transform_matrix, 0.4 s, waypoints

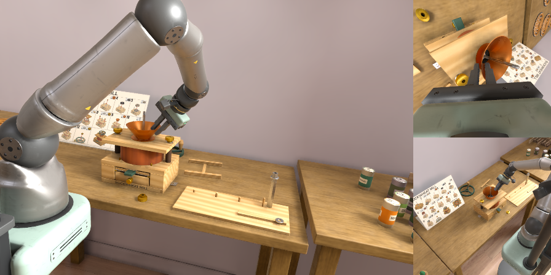R 464 -132 204, 18 62 -77, 20 74 64, 13. Base. Camera -475 -470 499, 94 16 -30, 20 -98 10
matrix: -0.963 0.202 0.178 0.464 0.269 0.741 0.616 -0.132 -0.007 0.641 -0.768 0.204; gripper: 0.013
base: 0.000 0.000 0.000

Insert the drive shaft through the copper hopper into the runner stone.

matrix: -0.964 0.205 0.168 0.460 0.265 0.751 0.605 -0.152 -0.002 0.628 -0.778 0.220
